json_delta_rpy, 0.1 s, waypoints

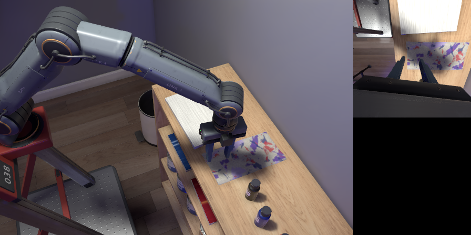R 614 -340 1021, 0 0 -100, 99 -15 0, 50. Camera 290 -783 1914, 23 57 -79, 93 -38 0

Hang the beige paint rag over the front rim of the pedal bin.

{"arm": {"position": {"x": 8.3, "y": -6.1, "z": -19.7}, "rotation": {"roll": -0.3, "pitch": -0.6, "yaw": 9.5}}}
